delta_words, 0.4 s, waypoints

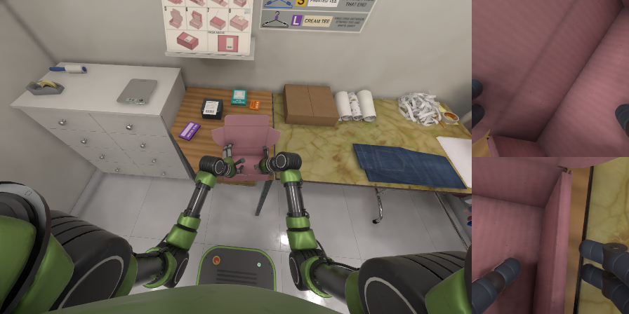R 158 760 463, 13 81 58, 95 -27 17, 50, tips 0 -34 145, 12 33 147, -12 33 146. L 0 740 489, 27 49 83, 47 69 -55, 114, tips 0 66 145, 12 -65 147, -12 -65 146. Base. Camera 1543, 0 84 55, 100 0 0

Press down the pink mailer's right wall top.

R right 20 up 50 near 2 tipnear 9 cw 11 tipleft 3 open 1t500500500i500501500m500500500 L left 2 down 14 near 3 tipleft 2 open 12t500525490i500500500 B500500500
